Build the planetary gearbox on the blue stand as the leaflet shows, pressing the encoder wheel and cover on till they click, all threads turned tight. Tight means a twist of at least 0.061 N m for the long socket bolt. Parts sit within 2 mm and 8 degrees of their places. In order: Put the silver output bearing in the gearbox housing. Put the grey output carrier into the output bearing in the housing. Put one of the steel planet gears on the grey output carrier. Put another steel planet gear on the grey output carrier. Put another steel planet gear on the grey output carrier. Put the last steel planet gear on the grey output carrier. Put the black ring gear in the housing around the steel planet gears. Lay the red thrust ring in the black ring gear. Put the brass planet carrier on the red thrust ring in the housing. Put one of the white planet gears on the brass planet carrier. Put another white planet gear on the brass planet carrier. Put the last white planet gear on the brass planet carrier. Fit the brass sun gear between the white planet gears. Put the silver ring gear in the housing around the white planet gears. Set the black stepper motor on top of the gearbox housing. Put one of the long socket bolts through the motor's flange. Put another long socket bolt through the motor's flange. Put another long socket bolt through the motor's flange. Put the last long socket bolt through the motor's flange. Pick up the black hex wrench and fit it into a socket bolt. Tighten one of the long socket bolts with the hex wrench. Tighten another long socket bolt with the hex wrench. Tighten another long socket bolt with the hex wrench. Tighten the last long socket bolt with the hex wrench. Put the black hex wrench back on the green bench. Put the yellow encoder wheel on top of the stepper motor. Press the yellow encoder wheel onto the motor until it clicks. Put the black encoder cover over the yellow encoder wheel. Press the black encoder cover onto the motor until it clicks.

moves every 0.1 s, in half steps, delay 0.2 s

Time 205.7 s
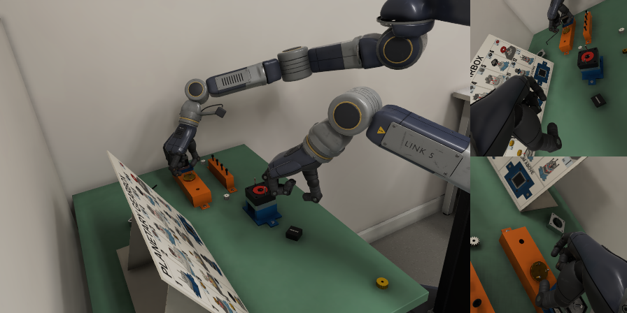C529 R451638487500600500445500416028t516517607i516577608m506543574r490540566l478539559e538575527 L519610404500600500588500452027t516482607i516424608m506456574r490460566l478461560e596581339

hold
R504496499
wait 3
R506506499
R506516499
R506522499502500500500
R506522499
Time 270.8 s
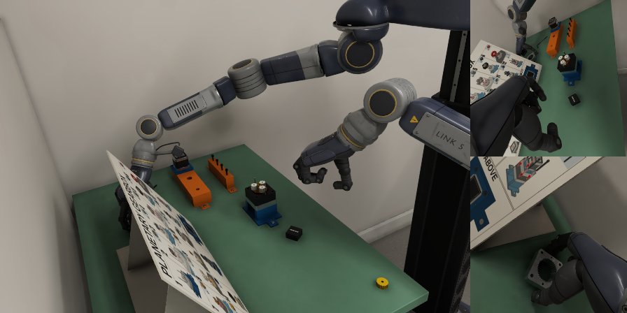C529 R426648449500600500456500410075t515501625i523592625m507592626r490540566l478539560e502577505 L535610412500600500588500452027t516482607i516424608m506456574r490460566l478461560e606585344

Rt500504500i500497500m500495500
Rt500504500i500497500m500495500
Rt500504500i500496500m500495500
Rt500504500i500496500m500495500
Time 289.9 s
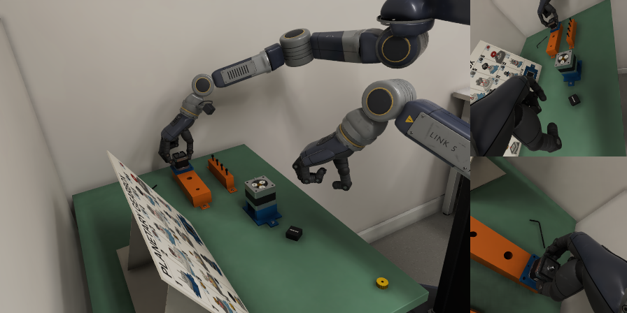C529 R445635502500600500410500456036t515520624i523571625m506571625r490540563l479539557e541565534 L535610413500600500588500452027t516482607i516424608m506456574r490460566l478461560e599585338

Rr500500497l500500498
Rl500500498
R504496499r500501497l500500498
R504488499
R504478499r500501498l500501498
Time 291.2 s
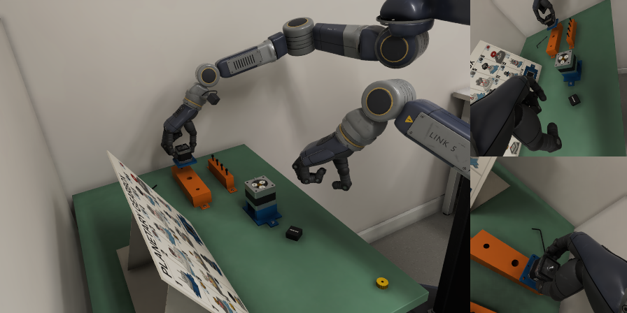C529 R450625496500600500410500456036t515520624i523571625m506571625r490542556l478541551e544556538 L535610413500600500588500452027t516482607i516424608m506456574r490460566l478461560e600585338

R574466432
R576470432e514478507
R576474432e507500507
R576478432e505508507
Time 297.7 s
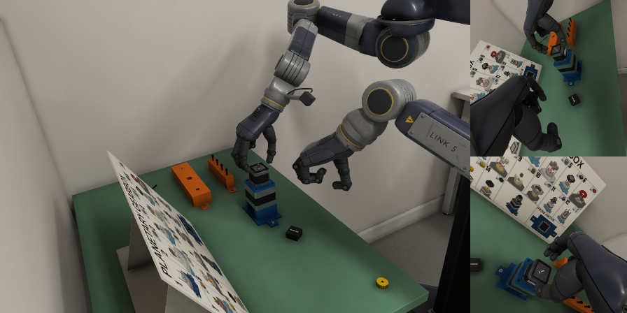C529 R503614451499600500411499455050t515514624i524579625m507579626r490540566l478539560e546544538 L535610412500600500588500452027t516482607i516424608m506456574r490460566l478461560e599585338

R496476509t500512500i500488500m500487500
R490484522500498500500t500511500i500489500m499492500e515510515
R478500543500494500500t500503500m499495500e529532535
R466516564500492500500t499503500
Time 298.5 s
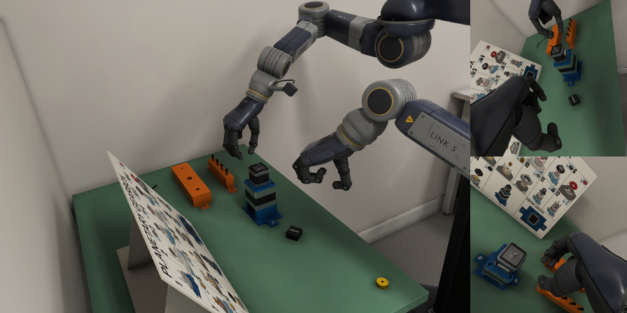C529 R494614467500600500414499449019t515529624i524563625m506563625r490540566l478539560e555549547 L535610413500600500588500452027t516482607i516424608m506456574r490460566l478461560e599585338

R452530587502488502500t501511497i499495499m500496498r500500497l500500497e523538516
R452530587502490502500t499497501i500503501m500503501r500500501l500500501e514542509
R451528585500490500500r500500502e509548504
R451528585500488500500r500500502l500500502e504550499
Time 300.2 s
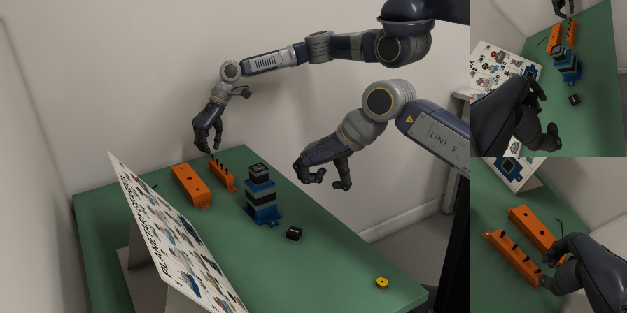C529 R469632510500600500425500434018t515530624i523563626m506563626r490540566l478539560e561571550 L535610413500600500588500452027t516482607i516424608m506456574r490460566l478461560e599585338

R504516497
hold
R502500500
hold
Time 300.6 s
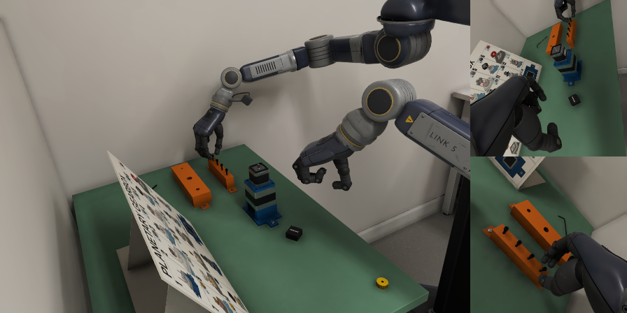C529 R470636510500600500425500434018t515530624i523563626m506563626r490540566l478539560e561574550 L535610413500600500588500452027t516482607i516424608m506456574r490460566l478461560e599585338

hold
R504498499t500504500i500495500m500495500
Rt500505500
Ri500494500m500494500
Rt500504500i500494500m500494500
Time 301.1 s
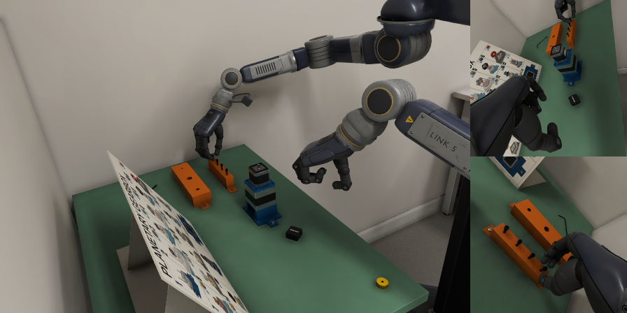C529 R470637510500600500425500434014t515532624i523561626m506561626r490540566l478539560e561574550 L535610413500600500588500452027t516482607i516424608m506456574r490460566l478461560e599585338

Rt500504500i500494500m500494500
Rt500504500i500494499m500494499
Rt500504500
Rt501502499i500498499m500499499
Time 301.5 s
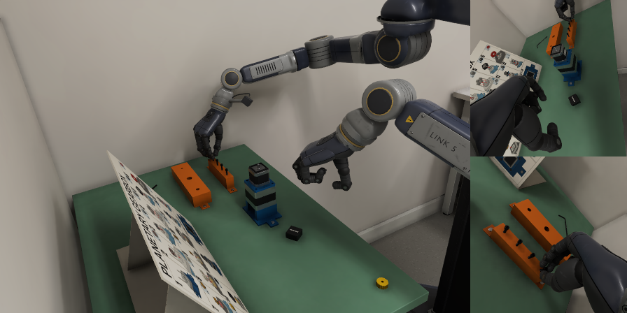C529 R470637510500600500425500434002t515537624i524554626m506554626r490540566l478539560e561574550 L535610413500600500588500452027t516482607i516424608m506456574r490460566l478461560e599585338

Rr500500499l501500499
Rr500500498
Rl500501498
R502496500
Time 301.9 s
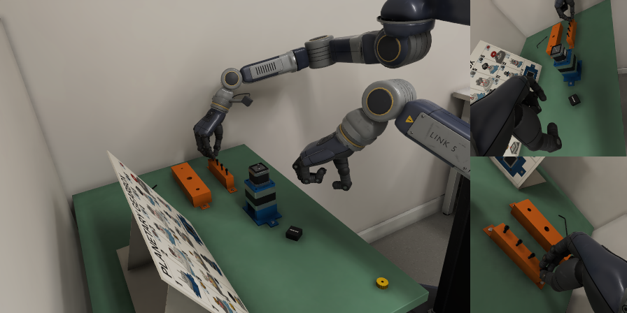C529 R470637510500600500425500434000t515537624i524553625m506553625r490540565l479539559e561574550 L535610413500600500588500452027t516482607i516424608m506456574r490460566l478461560e599585338

R502484500
R502468498
R504456497e494474503
R504452499e497468505
R504458499
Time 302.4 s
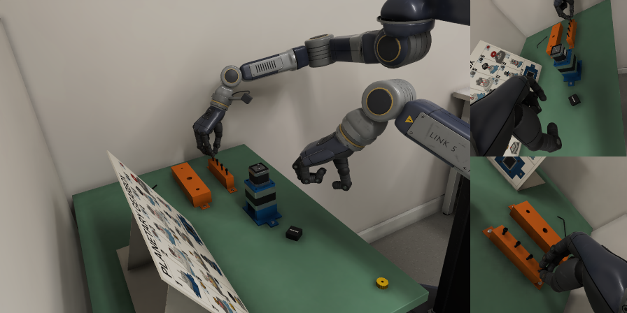C529 R469634510500600500425500434000t515537624i524553625m506553625r490540564l478540557e561572550 L535610413500600500588500452027t516482607i516424608m506456574r490460566l478461560e599585338

R502466500
R502478500
hold
hold
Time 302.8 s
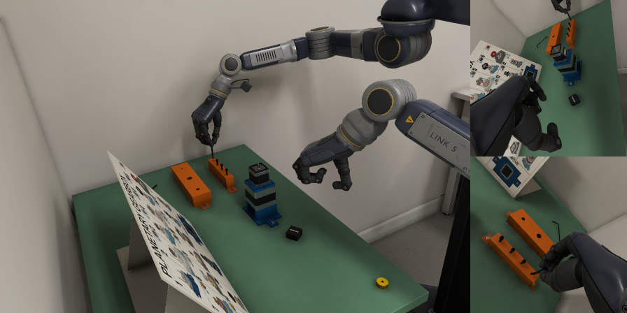C529 R470625510500600501425500434000t515537624i524553625m506553625r490540564l478540557e562567551 L535610412500600500588500452027t516482607i516424608m506456574r490460566l478461560e599585338

hold
R506486491
R510470480
R521454461t499502500r500500499
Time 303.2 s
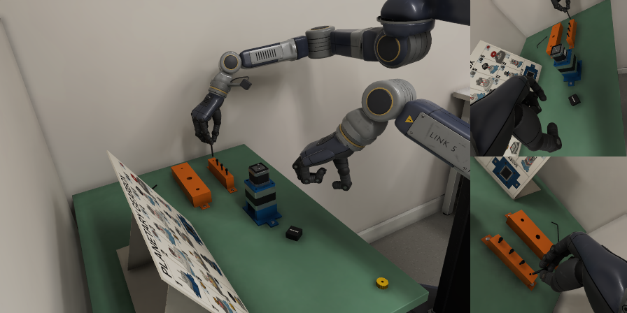C529 R470624510500600500425500434000t515537624i524553625m506553625r490540564l478540557e562567551 L535610413500600500588500452027t516482607i516424608m506456574r490460566l478461560e599585338

R530444443e498458502
R536446426e496456501
R542458414e498458498
R547474409e488462492
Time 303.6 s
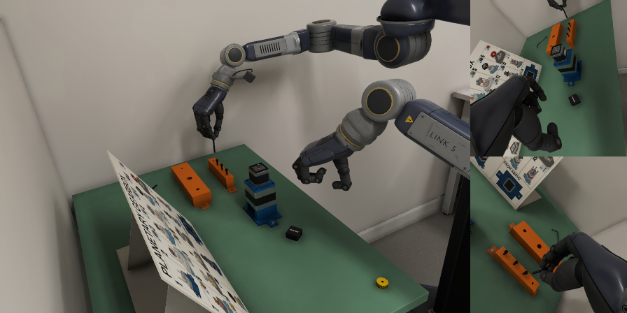C529 R473616502500600501425500434000t515537624i524553625m506553625r490540563l478540557e562561552 L535610413500600500588500452027t516482607i516424608m506456574r490460566l478461560e599585338

R547484405e481466487
R546492403e477468484
R549500405e469468476
R549498405e464470470
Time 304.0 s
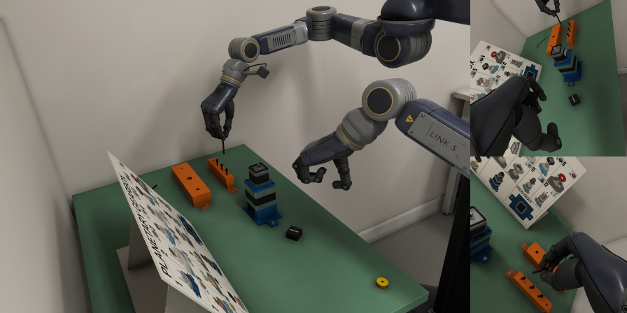C529 R482609483499600501425500434000t514537624i524553625m506553625r490540563l478540557e561552551 L535610413500600500588500452027t516482607i516424608m506456574r490460566l478461560e599585338

R547498407e459478465
R539500421e460482465
R531502441498500498500e468490470
R520508466e480498483
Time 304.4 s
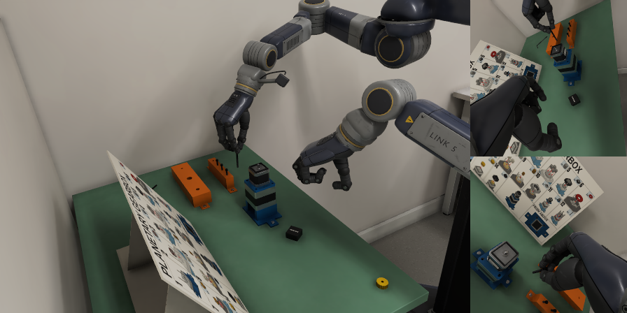C529 R492609462500600501425500434000t514537624i524553625m506553625r490540563l478540557e553545545 L535610412500600500588500452027t516482607i516424608m506456574r490460566l478461560e599585338

R511514484
hold
hold
hold
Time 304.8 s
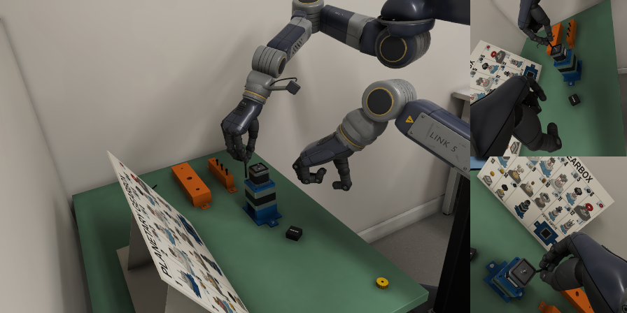C529 R496611454500600500425500434000t514537624i524553625m506553625r490540563l478540557e549544541 L535610412500600500588500452027t516482607i516424608m506456574r490460566l478461560e599585338

hold
R500504498505500495500
R500508498510500490500
R500506498509500492500
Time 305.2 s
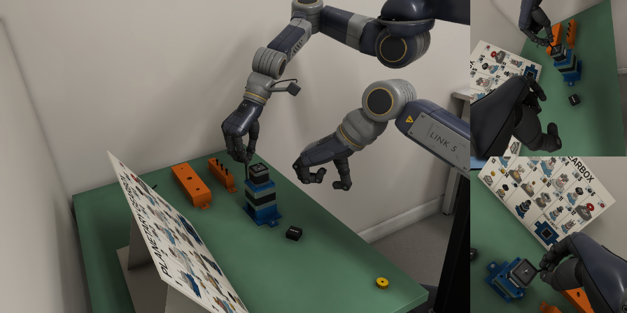C529 R496612454501600500425501434000t514537624i524552625m506553625r490540563l478540557e549544541 L535610413500600500588500452027t516482607i516424608m506456574r490460566l478461560e599585338

Rt501502499
R504500499
hold
R502500502
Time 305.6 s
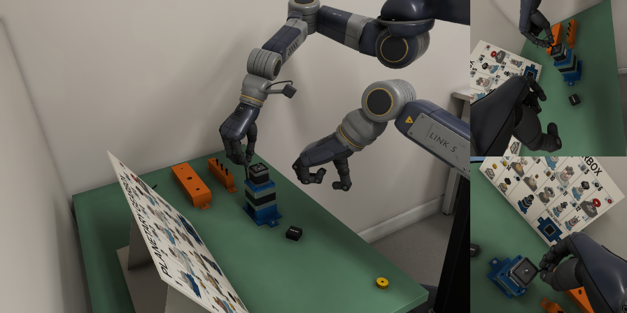C529 R496613454506600505425507434000t515538624i524553625m506553625r490540563l478540557e546544538 L535610412500600500588500452027t516482607i516424608m506456574r490460566l478461560e599585338

hold
R502502500
R502502498
hold
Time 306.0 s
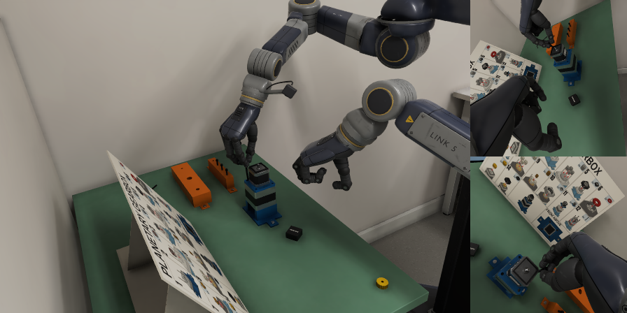C529 R496614454505600505425507434000t515538624i524553625m506553625r490540563l478540557e546544538 L535610412500600500588500452027t516482607i516424608m506456574r490460566l478461560e599585338

R504500499
hold
hold
R502500500
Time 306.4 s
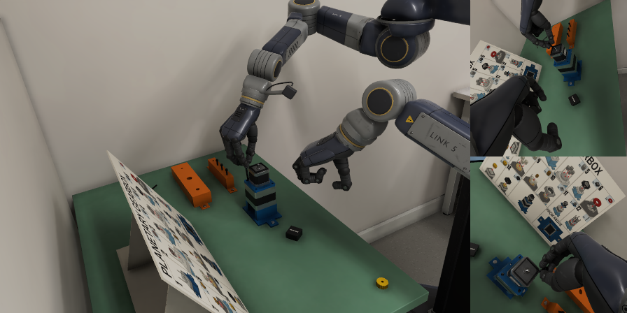C529 R496614454505600505425507434000t515538624i524552625m506553625r490540563l478540557e546544538 L535610412500600500588500452027t516482607i516424608m506456574r490460566l478461560e599585338

hold
hold
R502496500
R502494500
hold
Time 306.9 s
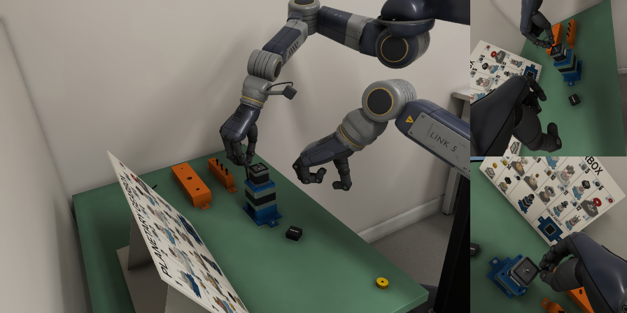C529 R496614454505600505425507434000t515538624i524552625m506553625r490540563l478540557e546544538 L535610412500600500588500452027t516482607i516424608m506456574r490460566l478461560e599585338

hold
hold
R504498501492500500500
R504498501486500501500
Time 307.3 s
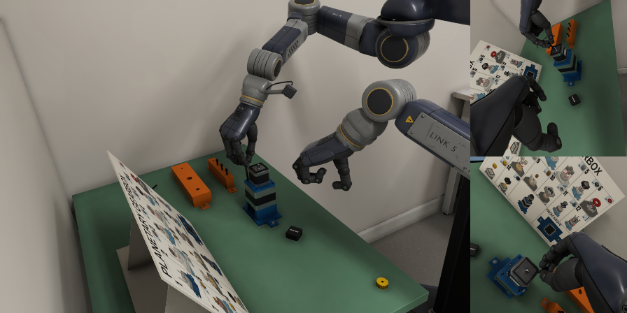C529 R496614454505600505425507434000t515538624i524552625m506553625r490540563l478540557e546544538 L535610412500600500588500452027t516482607i516424608m506456574r490460566l478461560e599585338

R502500502
hold
R502500500
R504500497
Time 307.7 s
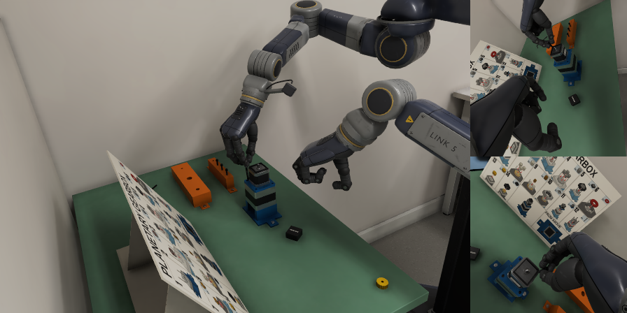C529 R496614454505600499425503434000t515538624i524552625m506553625r490540563l478540557e548547541 L535610413500600500588500452027t516482607i516424608m506456574r490460566l478461560e599585338

R504500499
R502500502
R502502502
R502502500
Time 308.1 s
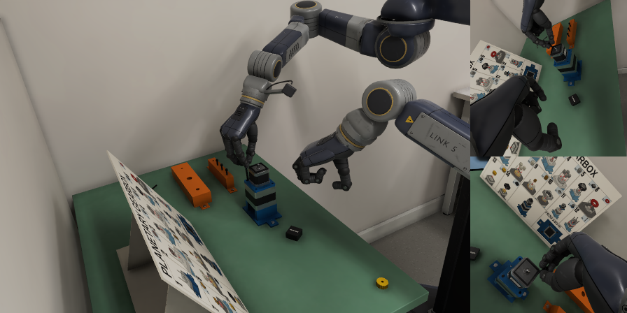C529 R496614454505600499425503434000t515538624i524552625m506553625r490540563l478540557e548547541 L535610412500600500588500452027t516482607i516424608m506456574r490460566l478461560e599585338

hold
R504500497t500501500
hold
hold
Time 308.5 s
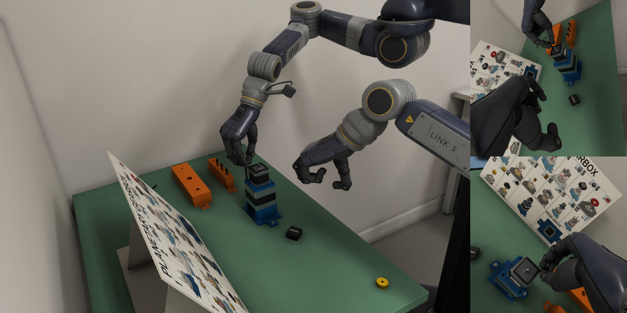C529 R496614454505600499425503434000t515538624i524552625m506553625r490540563l478540557e548547541 L535610413500600500588500452027t516482607i516424608m506456574r490460566l478461560e599585338

R502498502
hold
hold
hold
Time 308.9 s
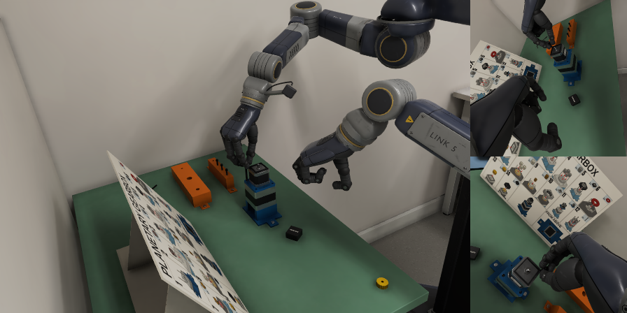C529 R496615454505600499425503434000t515538624i524552625m506553625r490540563l478540557e548547541 L535610412500600500588500452027t516482607i516424608m506456574r490460566l478461560e599585338

R502504498
R502508498
R504506499
R502502502
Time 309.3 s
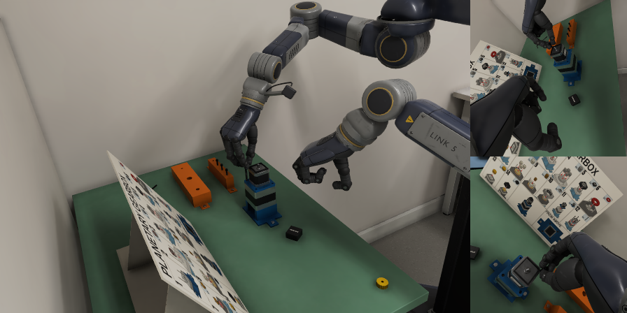C529 R496615454505600499425503434000t515538624i524552625m506553625r490540563l478540557e548548541 L535610412500600500588500452027t516482607i516424608m506456574r490460566l478461560e599585338

hold
hold
R504500499
Re497496496
hold
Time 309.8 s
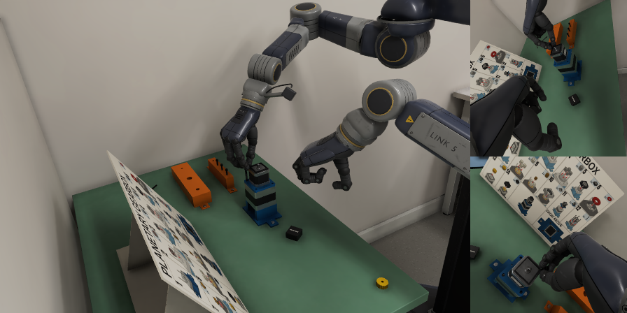C529 R496616454505600499425503434000t515538624i524552625m506553625r490540563l478540557e548548541 L535610412500600500588500452027t516482607i516424608m506456574r490460566l478461560e599585338

hold
hold
Rt500501500i500499500
Rt500499500i500501500m500501500
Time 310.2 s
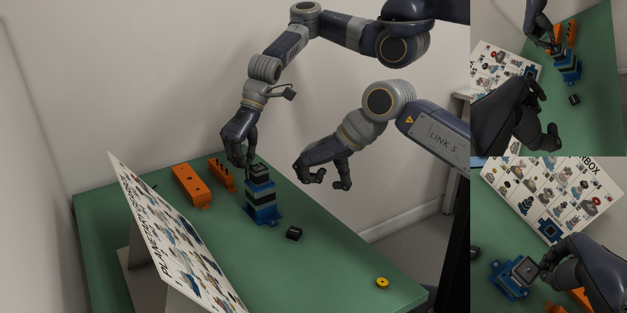C529 R496616454505600499425503434000t515538624i524552625m506553625r490540563l478540557e548548541 L535610412500600500588500452027t516482607i516424608m506456574r490460566l478461560e599585338

Rt500497500i500502500m500503500
Rt500496500i500504500m500504500
Rt500495500i500505500m500505500
R502498500i500508500m500506500r500500501l500500501
Ri500505500r500500502
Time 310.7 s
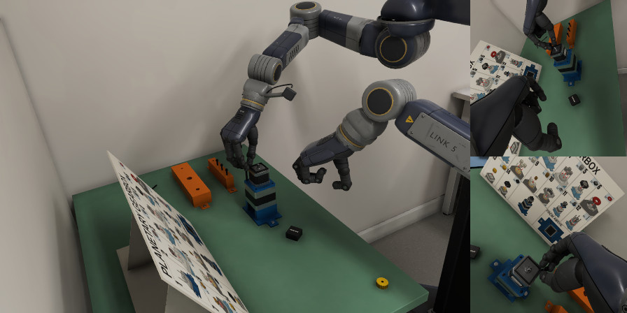C529 R496616454505600499425503434004t515535624i524555625m506555625r490540563l478540557e548548541 L535610412500600500588500452027t516482607i516424608m506456574r490460566l478461560e599585338

hold
Rr500500502l501500501
hold
R502496500l500499501
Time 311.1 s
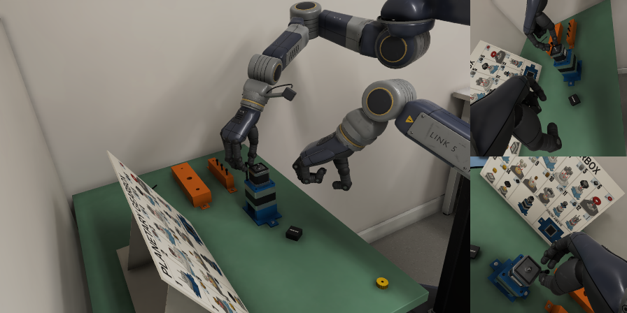C529 R496616454505600499425503434014t515532624i524561625m506561625r490540565l478540558e548548541 L535610412500600500588500452027t516482607i516424608m506456574r490460566l478461560e599585338

R502492500l500499501
R502488500
R504486499
R504480499
